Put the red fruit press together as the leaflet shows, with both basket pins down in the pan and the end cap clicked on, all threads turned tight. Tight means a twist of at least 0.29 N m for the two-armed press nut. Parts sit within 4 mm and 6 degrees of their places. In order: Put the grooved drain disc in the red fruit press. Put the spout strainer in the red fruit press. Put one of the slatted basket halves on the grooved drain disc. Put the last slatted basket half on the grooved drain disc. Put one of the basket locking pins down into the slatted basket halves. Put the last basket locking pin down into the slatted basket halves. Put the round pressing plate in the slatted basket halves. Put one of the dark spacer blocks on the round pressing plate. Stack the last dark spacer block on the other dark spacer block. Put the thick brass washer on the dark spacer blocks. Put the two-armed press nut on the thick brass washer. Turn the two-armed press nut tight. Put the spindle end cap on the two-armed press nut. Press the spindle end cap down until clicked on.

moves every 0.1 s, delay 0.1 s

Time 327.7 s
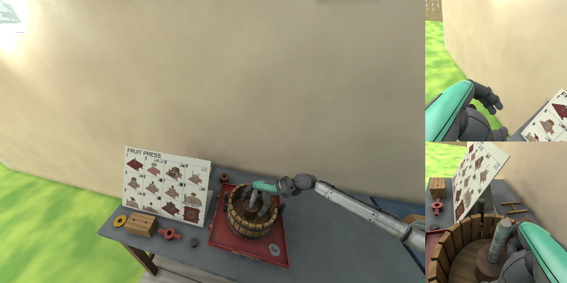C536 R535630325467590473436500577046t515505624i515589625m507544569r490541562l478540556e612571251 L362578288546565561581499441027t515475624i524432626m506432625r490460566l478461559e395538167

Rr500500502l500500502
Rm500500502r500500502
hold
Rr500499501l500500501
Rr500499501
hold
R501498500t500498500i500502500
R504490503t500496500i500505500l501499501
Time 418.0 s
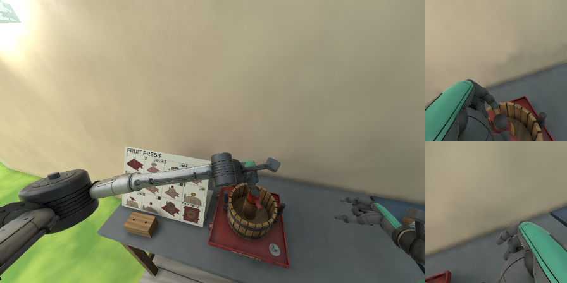C536 R609617314447564556573500569047t515504624i515589625m506543574r490540566l479539560e622516228 L534597322541591491474502403026t515482624i515425626m506456574r490460566l479460559e422561290

L500498491504507517500
L500498491504507515500
L500499493503506513500
L500499496503504509500
L500499498
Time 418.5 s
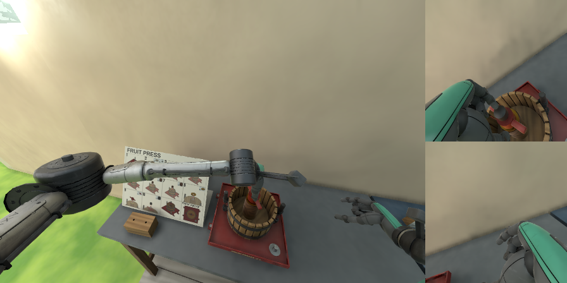C536 R609617314447564556573500569047t515504624i515589625m506543574r490540566l479539560e622516228 L532596318514599495462501408026t515482624i515425626m506456574r490460566l478461560e430553294

hold
L499500500500500501500
hold
hold
L500501499
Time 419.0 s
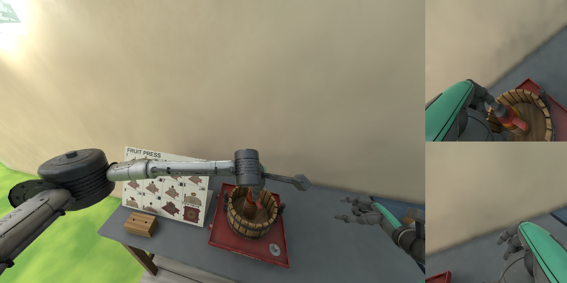C536 R610617314447564556573500569047t515504624i515589625m506543574r490540566l479539560e622516228 L532596318509600496460500408026t515482624i515425626m506456574r490460566l478461560e432552295

L500503499
L499505499
L499505500
L499505499
L500505500
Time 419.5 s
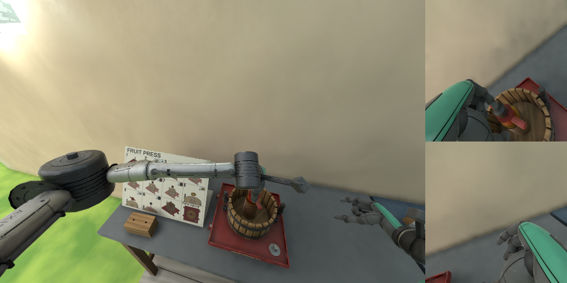C536 R610617314447564556573500569047t515504624i515589625m506543574r490540566l479539560e622516228 L532598318509600497460500408026t515482624i515425626m506456574r490460566l478461560e431553294

L500506500
L500507500
L499509499499500500500e499500500
L499511500i500499500
L499513500
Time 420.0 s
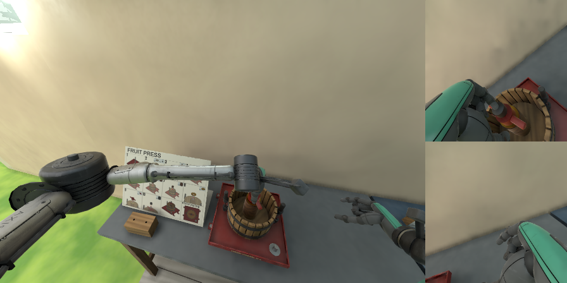C536 R610616314447564556573500569047t515504624i515589625m506543574r490540566l479539560e622516228 L532599318510599498460502408026t515482624i515425625m506456574r490460566l478461560e431553295

L500515500
L499516499i500498501
L500500501500500500500
Li500497502
hold
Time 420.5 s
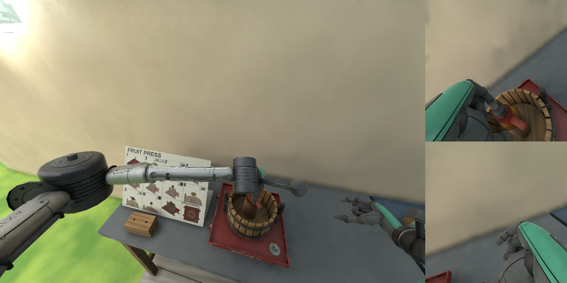C536 R610616314447564556573500569047t515504624i515589625m506543574r490540566l479539560e622516228 L532599318512599499460504408026t515482624i515425625m506456574r490460566l478461560e431553295

L501501500i500501500
hold
hold
L497490500t500502500i500499500
L492480500499500499500t500508500i501493500
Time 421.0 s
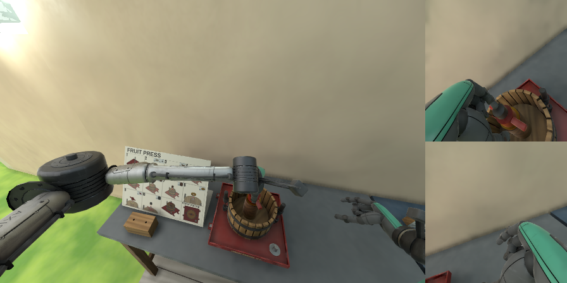C536 R610616314447564556573500569047t515504624i515589625m506543574r490540566l479539560e622516228 L533599318511599499460504408026t515482624i515424626m506456574r490460566l478461560e431553294

L483477501496500494500t500513500i500487500
L474484501494500489500t500512500
L458491501493500488500t500507500e445504481
L445497501494501489500e436502472
L438499501495501490500e433501463
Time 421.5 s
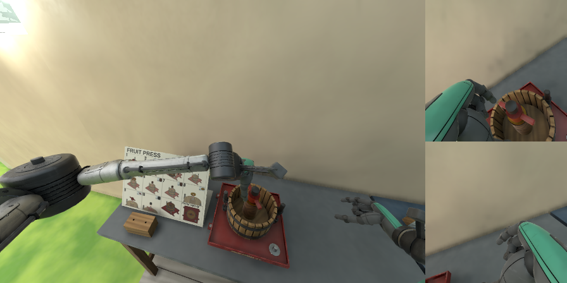C536 R609617314447564556573500569047t515504624i515589625m506543574r490540566l479539560e622516228 L522591318523597492461502408046t515495625i515411626m506456574r490460566l478461560e416553291

L438501501494500491500e436499457
L442501501494500490500e446495455
L450502501494500490500
L467503501495500491500
L483503501496501493500
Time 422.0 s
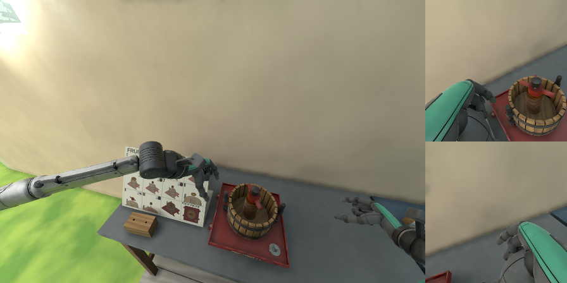C536 R610617314447564556573500569047t515504624i515589625m506543574r490540566l479539560e622516228 L494591319540590483461500408047t515496625i515411626m506456574r490460566l478461560e386552270

L495502501497501496500
hold
hold
L500500500
hold
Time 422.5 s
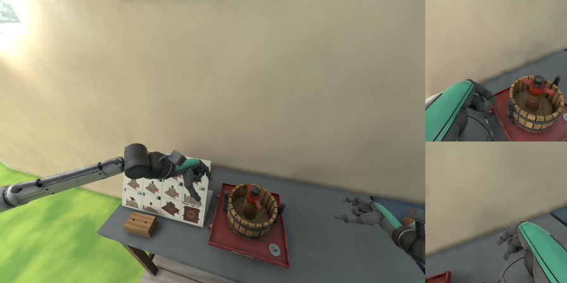C536 R609617314447564556573500569047t515504624i515589625m506543574r490540566l479539560e622516228 L490592319545587479460499408047t515496625i515411626m506456574r490460566l478461560e383552265

hold
hold
L500500500
hold
hold
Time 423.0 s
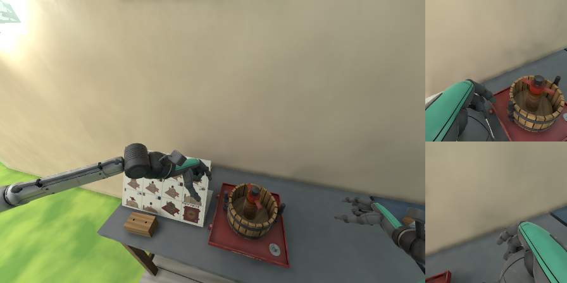C536 R610617314447564556573500569047t515504624i515589625m506543574r490540566l479539560e622516228 L490592319545587479460499408047t515496625i515411626m506456574r490460566l478461560e383552265

hold
hold
hold
hold
hold
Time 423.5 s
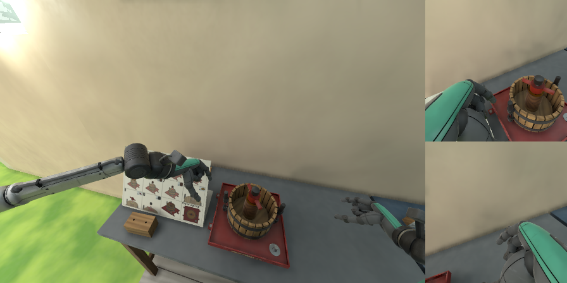C536 R610617314447564556573500569047t515504624i515589625m506543574r490540566l479539560e622516228 L490592319545587479460499408047t515496625i515411626m506456574r490460566l478461560e383552265

done
